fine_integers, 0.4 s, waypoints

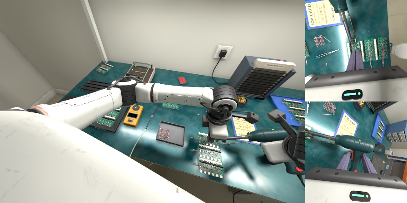R 455 -309 120, 51 -40 -76, 33 -73 60, 44. L 424 -110 35, 5 -24 -97, -98 -22 1, 1. Base. Head 27 50. Camera 139 35 519, 57 29 -76, 45 -89 0
45529,-30936,12026,24337,6521,5534,4388,42450,-11020,3474,23226,-18531,2758,141,0,0,0,4711,8707

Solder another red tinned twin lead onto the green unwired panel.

45570,-30795,11930,24323,6511,5554,3846,42511,-11037,3163,23230,-18496,2814,260,-12,0,-1,4684,8707
